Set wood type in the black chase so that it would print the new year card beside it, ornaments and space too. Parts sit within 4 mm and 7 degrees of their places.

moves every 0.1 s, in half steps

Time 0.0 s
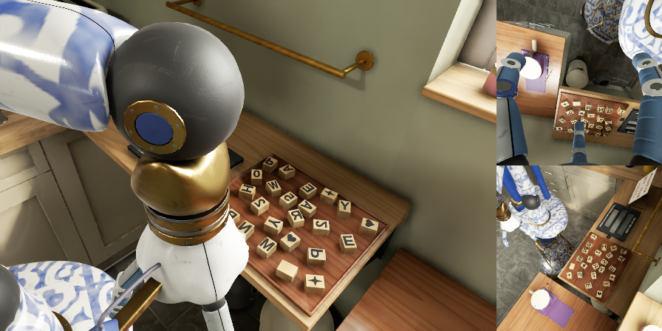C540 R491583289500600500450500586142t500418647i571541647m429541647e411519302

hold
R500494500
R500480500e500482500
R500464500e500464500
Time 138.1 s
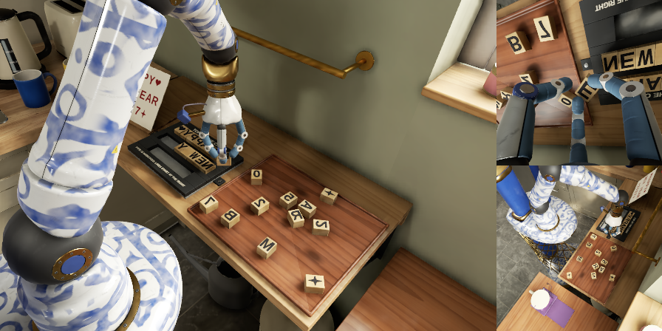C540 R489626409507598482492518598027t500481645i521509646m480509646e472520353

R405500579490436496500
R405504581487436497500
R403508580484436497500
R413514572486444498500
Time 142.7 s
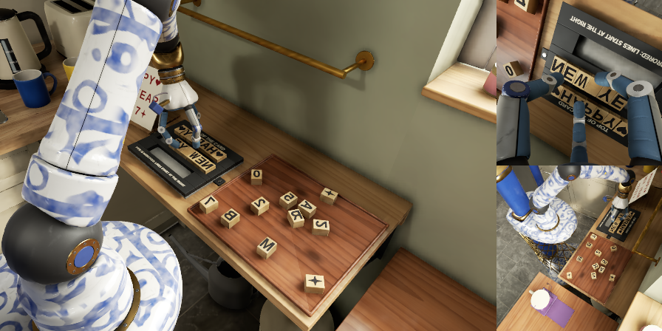C540 R471628420521595476440532573048t500468647i528516647m472516647e466528368

R573498405502524501500
R574498403499524502500
R575498406499524502500
R576500404500524500500
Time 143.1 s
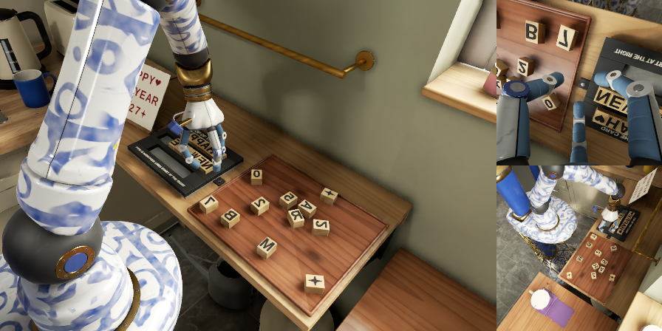C540 R486628400516595474453531582048t500468647i528516647m472516647e470519353

R576500404500524500500
R574500403499524502500
R575498406499524502500
R575498406498524499500
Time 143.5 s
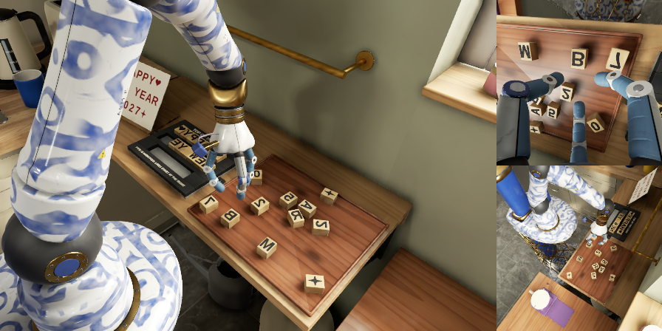C540 R501628379510595472467530590048t500468647i528516647m472516647e471515342

R575500406498524499500
R575500406497522500500
R575500406497522500500
R575500406497522497500
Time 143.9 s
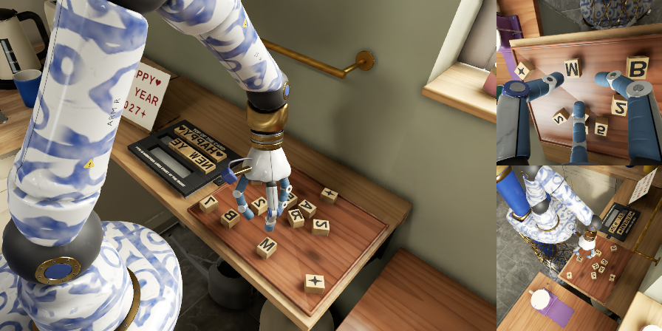C540 R517628359505595470483531594048t500468647i528516647m472516647e473513334

R573500407497524497500
R573504407496524499500
R573510407496522499500e541514472
R566514419496520499500e542516476
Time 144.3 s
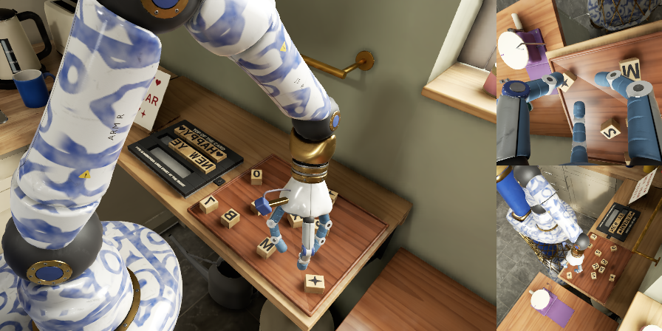C540 R532629339500594467499533594048t500468647i528516647m472516647e479515329

R555518431498518499500
R535516457498512499500
R518512476
R508506491
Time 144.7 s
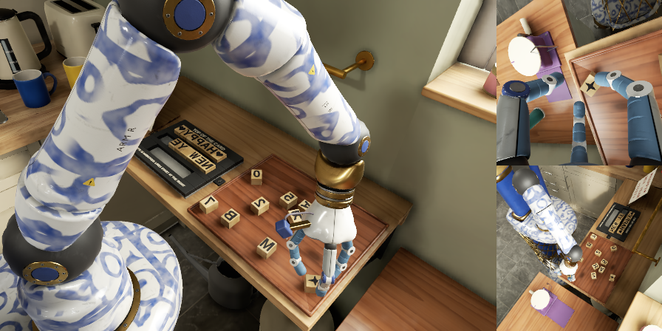C540 R538632331497594466506534594048t500468647i528516647m472516647e486518326

hold
hold
hold
R497506500500498500500
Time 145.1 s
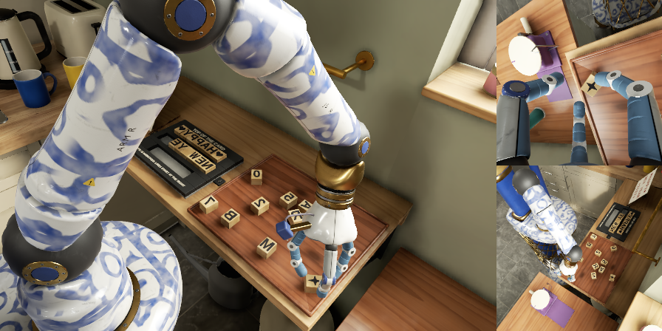C540 R538632331498594466505534594048t500468647i528516647m472516647e486518326

R496514499500496500500
R498520499500496500500
R498522499
R500516500
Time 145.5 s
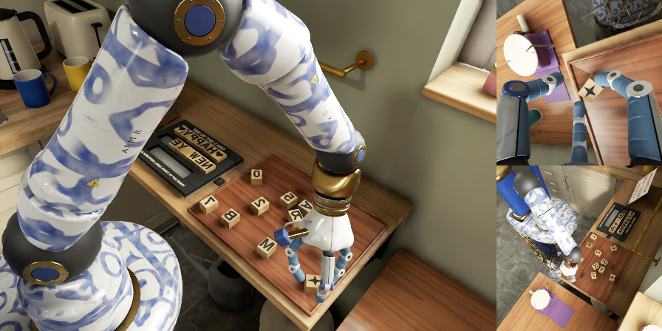C540 R538636331498594466503534594048t500468647i528516647m472516647e488519327

R500508500t500503500i498499500m502499500
Rt500509500i493496500m507496500
R499500502t500507500i494497500m505497500
R500500503t500504498i494497498m506497498
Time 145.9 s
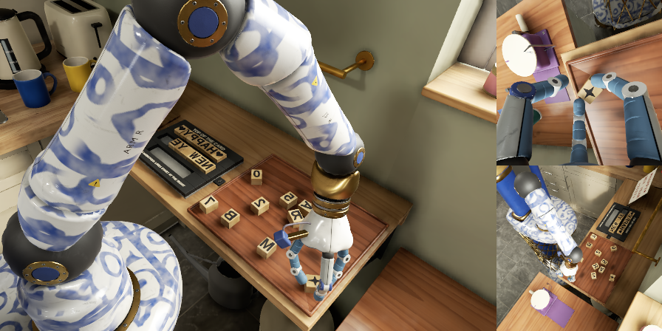C540 R538637331499594466503534594035t500475647i523513647m477513647e488520327

R500500503t500502500i498499500m502499500
R500500503t500504500i500501500m504498500
Rt500503501i501501501
R500498503t500503500m504498500
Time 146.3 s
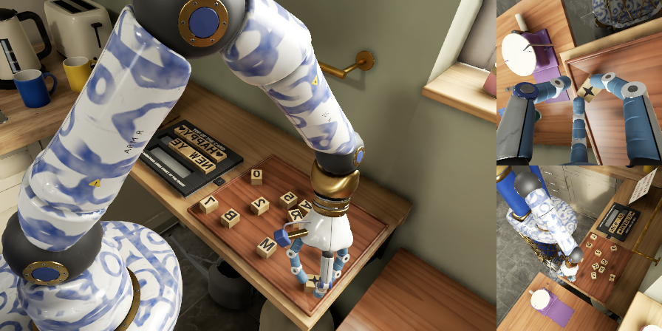C540 R538637331499594466503534594031t500479647i522512646m480511646e488520327

R499492502t500502499i497498499m503499499
R500482500t500505498i491496497m507497497
R500472500t500505498i491495497m506497497
R500466500
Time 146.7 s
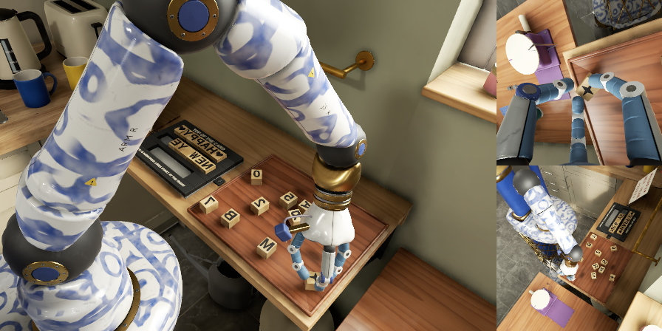C540 R538633332499594466503534594025t500484645i521510646m480509646e486518327

R500468500
R501480498
R501492498
hold
hold
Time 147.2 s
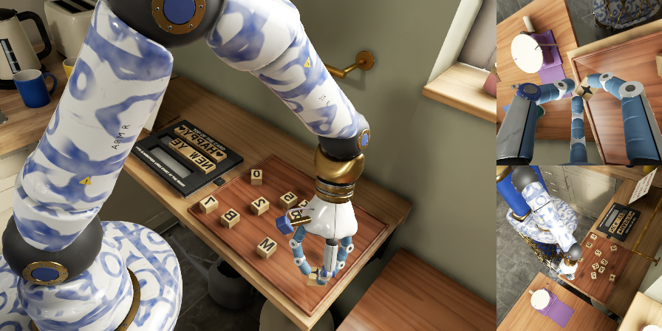C540 R538629331499594466503534594024t500485644i521509646m480508646e484517326

R495496506500496500500
R485492517500494500500
R466486536500488500500
R444484558502482501500
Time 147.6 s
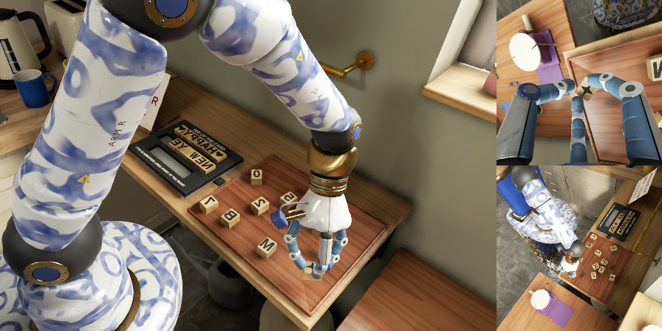C540 R536628334500594466501534594024t500485644i521509646m480508646e481515327

R427486577503474500500
R418490588503470500500
R414494592502470501500
R415498593503470503500
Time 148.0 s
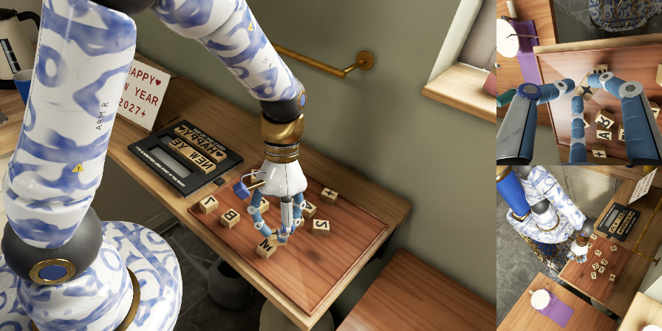C540 R519625353507595468480533592024t500485644i521509646m480508646e471512330

R414500592503470503500
R413500594502470501500
R413500594502470501500
R414500595502470501500
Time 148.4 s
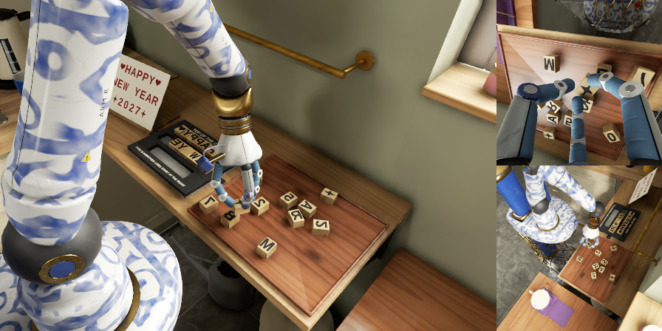C540 R501626372514595471461532586024t500485644i521509646m480508646e467512336

R414500595500470500500
R414500595500470500500
R414504595500470500500e504522554
R415508591499470502500
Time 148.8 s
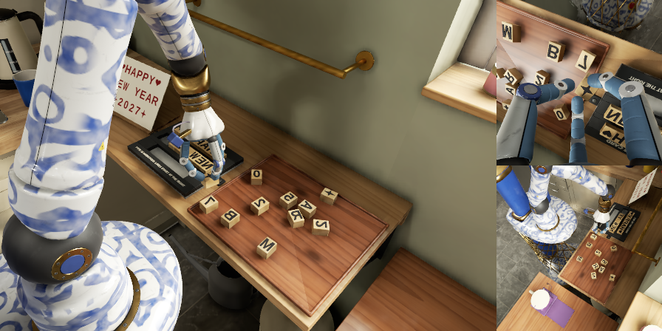C540 R484626393520594474443533575024t500485644i521509646m480508646e466515346

R423514582497472500500
R437516569498478499500
R458516545500486500500
R479512524502492501500
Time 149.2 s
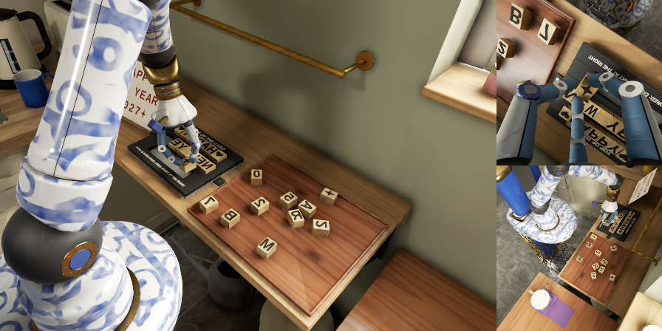C540 R470629407525594476432535564024t500485644i521509646m480508646e466521358

R492506509
hold
hold
hold
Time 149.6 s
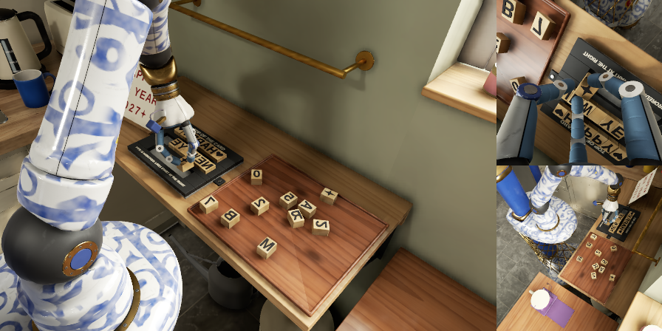C540 R469630408525594477431534564024t500485644i521509646m480508646e466521359

hold
hold
R498502499
R496506499
R497508500
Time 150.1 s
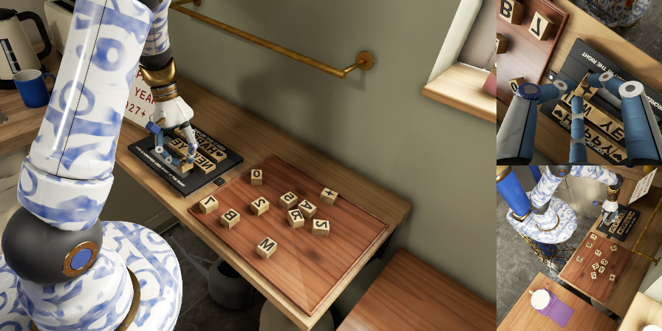C540 R469631408525594477431534564024t500485644i521509646m480508646e466522360

R500510500
R501510498500502500500
R498510499
R498510499
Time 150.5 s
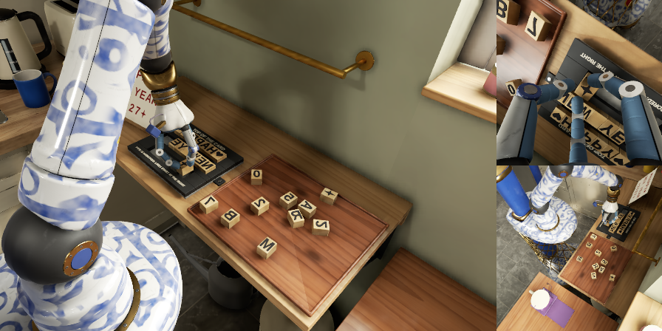C540 R469633408525594477432534564024t500485644i521509646m480508646e466522361

R500510500
R500508500
R500508500
R501510498
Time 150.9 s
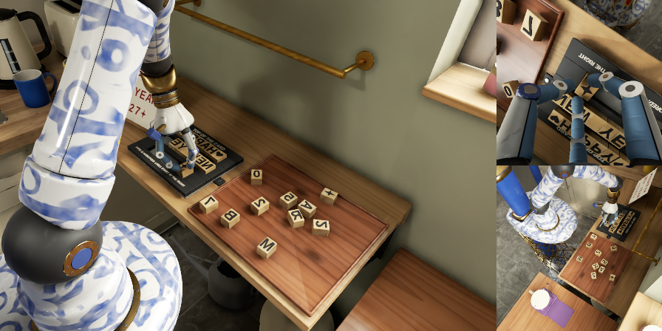C540 R469634408525594477432534564024t500485644i521509646m480508646e466523362

R503510497
R503510497
R503508497
R501506498
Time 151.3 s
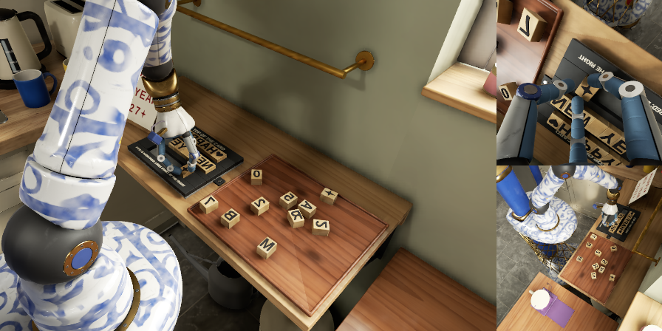C540 R469637408525594477432534564024t500485644i521509646m480508646e467524363

hold
R500500500
hold
hold
hold
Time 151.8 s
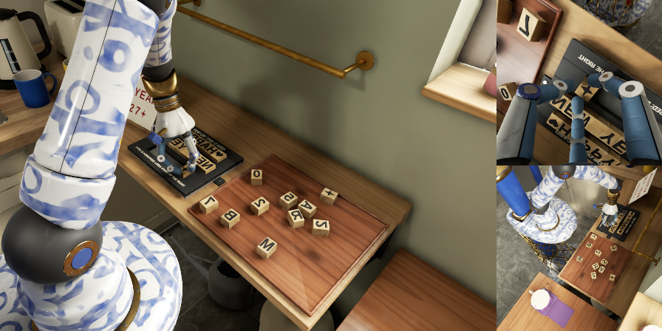C540 R469637408525594477432534564024t500485644i521509646m480508646e467524363

hold
hold
R503498497
Rt500497500i495500498m505500498
R503496497t500492502i499503500m500503500
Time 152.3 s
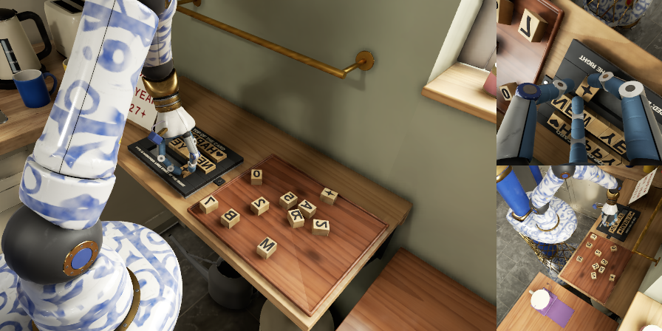C540 R470636407525594477431534564025t500483644i521509646m480509646e467524362

R501494498t500487502i504505500m495505500
R500490500t500489502i505505501m494505501
R500484500t500496501i502502501m497503501
R503476500t500495500i504503500m496503500
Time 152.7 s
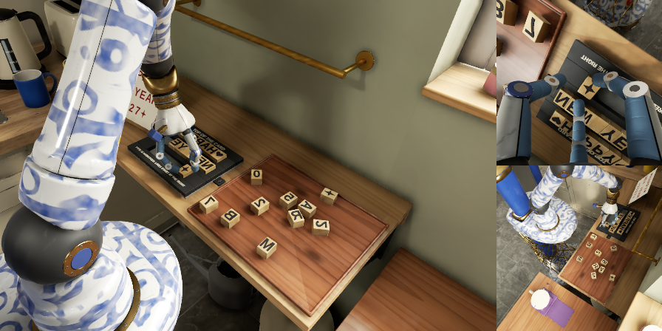C540 R470634407525594477431534564040t500472647i525514647m475514647e466523361

R505470497
R521470489m497502500
R540472479
R567480463498502499500
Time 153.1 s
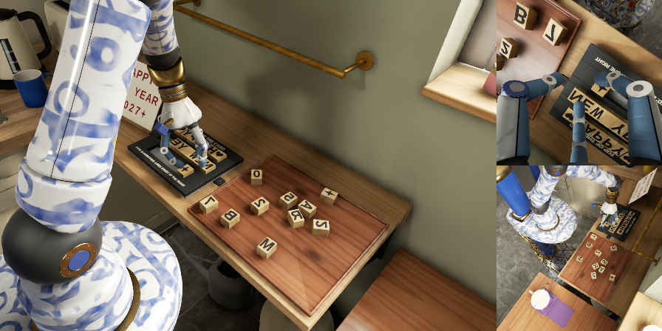C540 R476628404525594477432534564048t500468646i527516646m473516647e466520356

R586490450498504499500
R598496445500506500500
R604498442500506500500
R604504442501504498500
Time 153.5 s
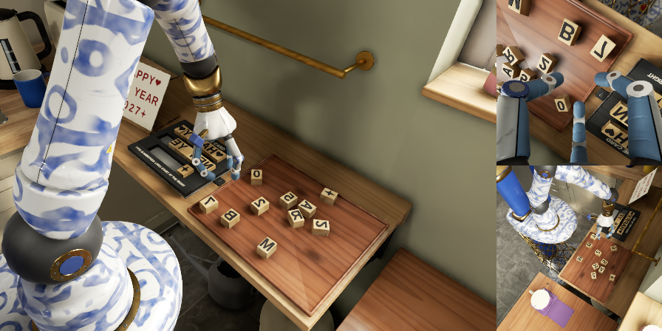C540 R496627392523594476434534567048t500468646i527516646m472516647e470516347

R601510442500504497500
R592514447498504499500
R577516458500504500500
R551516473
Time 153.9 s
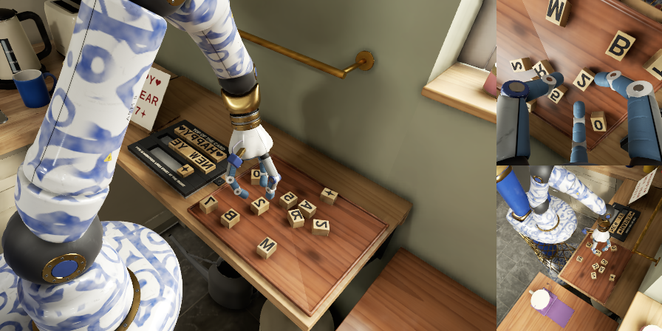C540 R512630383523594475436534569048t500468646i527516646m472516647e475517343

R526512486
R508506494
hold
hold
hold
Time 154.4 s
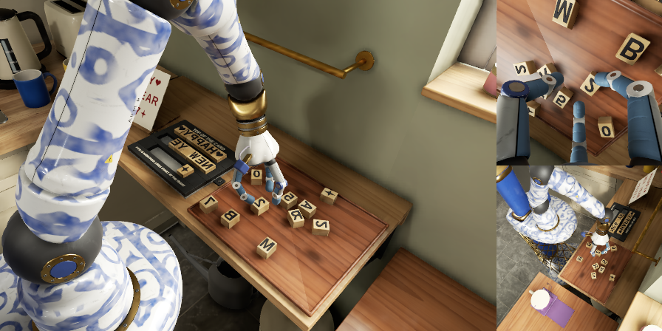C540 R516632381523594475436534569048t500468646i527516646m472516647e477517342

R501506498500502500500
R501514496500504500500
R501522496500504500500
R500524497
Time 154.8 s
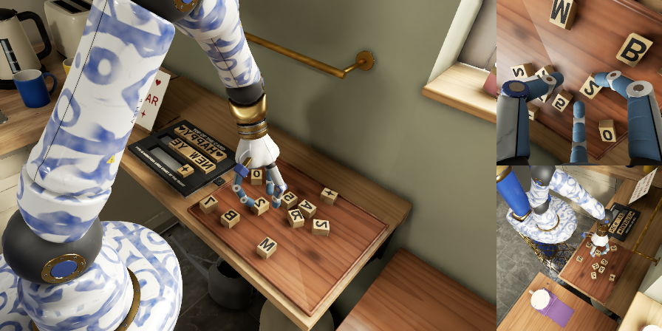C540 R516634380523594475437534570048t500468646i527516646m472516647e478518343

R498516499
R500508500t500502500i498499500m502499500
R499502502t500508500i493496500m507496500
Rt500512500i490494500m510494500
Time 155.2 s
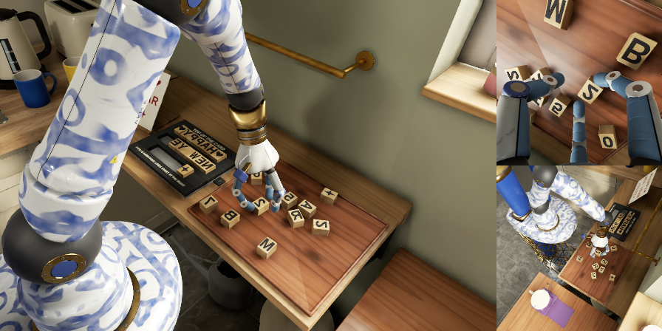C540 R516637380523594474438534570043t500471646i525515646m474515647e479519345

R497500503t500502499i497498499m504498499
Rt500505498i493496497m508495497
R499500502t500505498i492496497m508496497
R499498502i492496498
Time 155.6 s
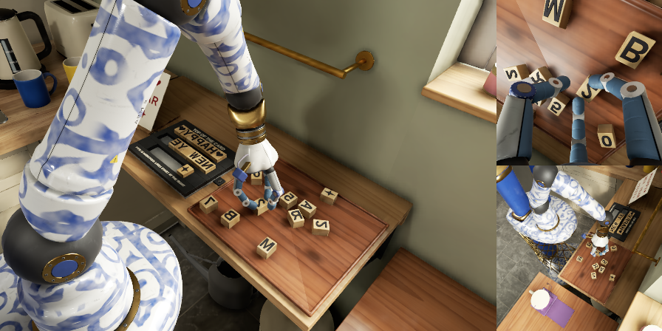C540 R516637381523594474438534570030t500477645i521511646m480510646e479519345

R499496502
R500492500
R500482500
R500472500
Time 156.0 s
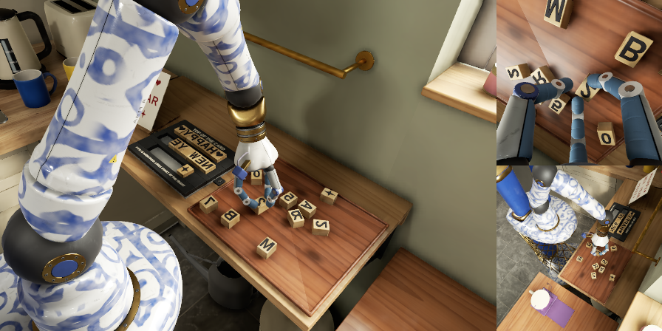C540 R515635381523594474437534570026t500482644i521509646m480509646e478519344

R500466500
R500468500
R500480500
R500492500
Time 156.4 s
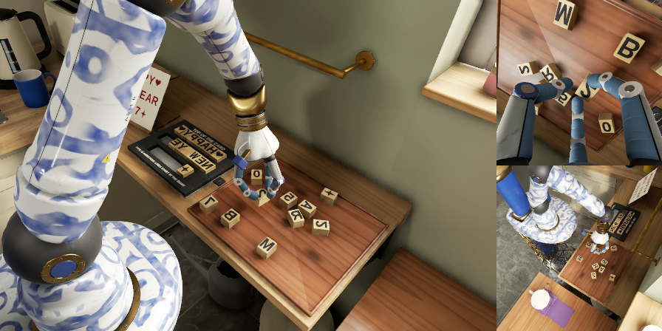C540 R515629381523594475438534570026t500482644i521509646m480509646e475516341

hold
hold
hold
R495496503
R484492510
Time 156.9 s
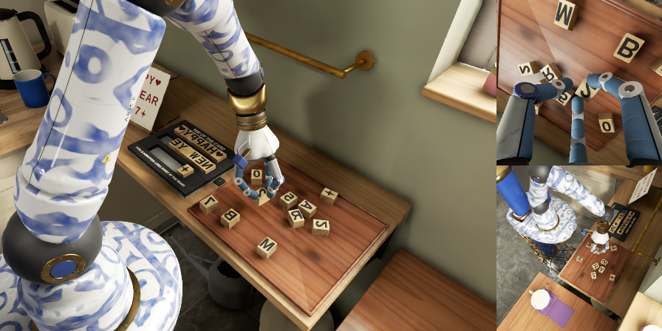C540 R515629381523594474438534570026t500482644i521509646m480509646e475516341

R459488525498498499500
R433486540498496499500
R414486552500496500500
R402488557500496500500
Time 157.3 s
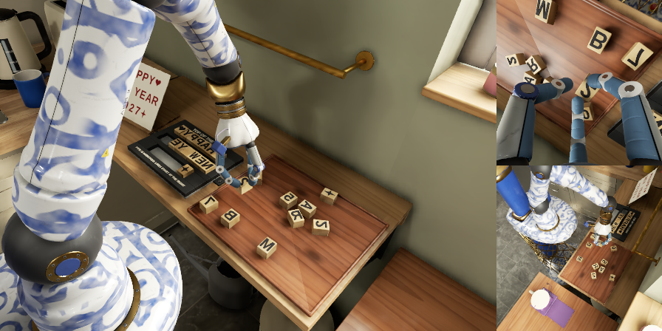C540 R503626389524594475436535569026t500482644i521509646m480509646e471516344

R398494562500494500500e485508532
R396500563500494503500
R398506562500494503500
R399510560
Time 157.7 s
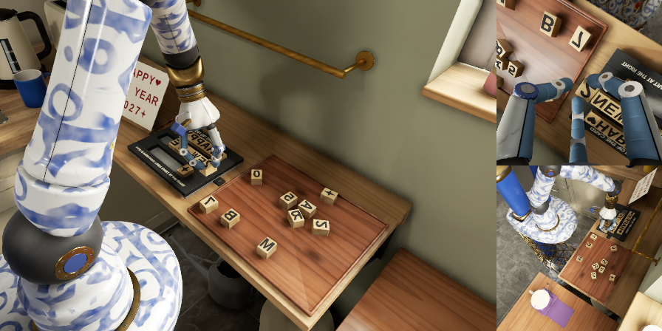C540 R484625400525594475434535566026t500482644i521509646m480509646e467518352

R409514556500496500500
R425518546500496500500
R450516530502496501500
R473512516
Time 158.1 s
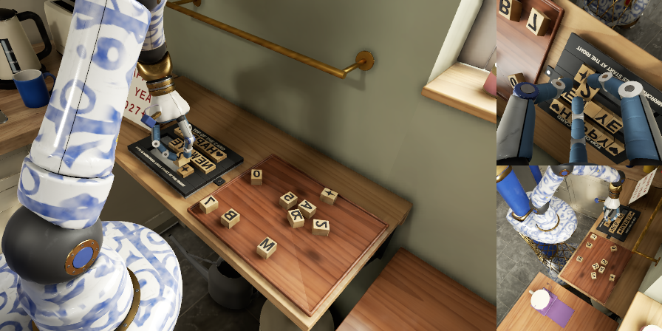C540 R466629412526594476432535564026t500482644i521509646m480509646e464523362

R490506505
R499502502
hold
hold
hold
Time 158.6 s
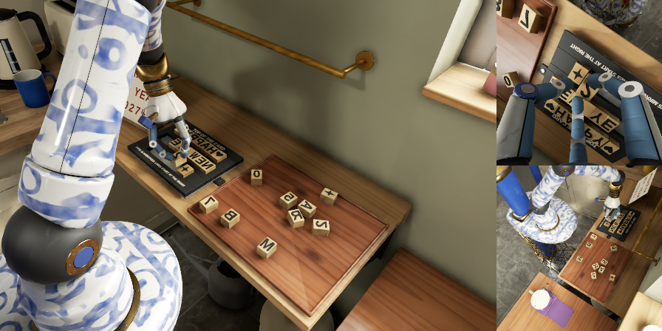C540 R464630413525594477432534564026t500482644i521509646m480509646e464523363

R500502500
R500504500
R500508500
R500510500
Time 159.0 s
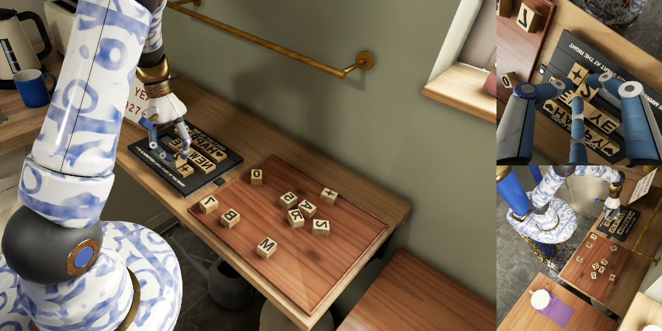C540 R464631413525594477432534564026t500482644i521509646m480509646e464524364

R498510499
R498510499
R500508500
R500508500
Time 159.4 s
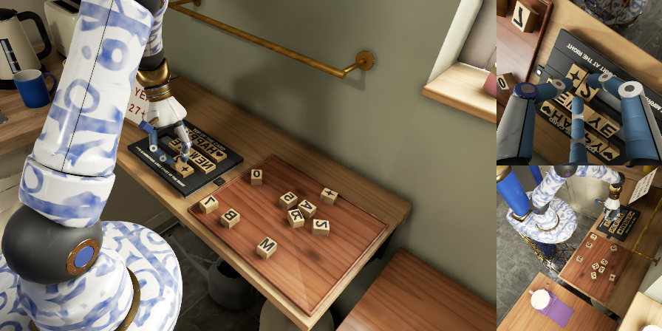C540 R464633413525594477432534564026t500482644i521509646m480509646e464525365

R500510500
R501510498
R501510498
R501508498
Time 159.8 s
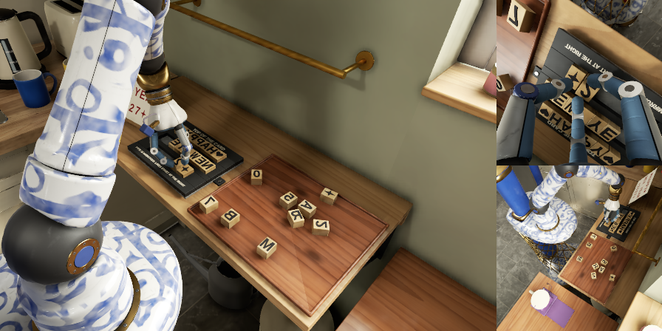C540 R464635412525594477432534564026t500482644i521509646m480509646e465525366

R503510497
R503510497
hold
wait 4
R501500498
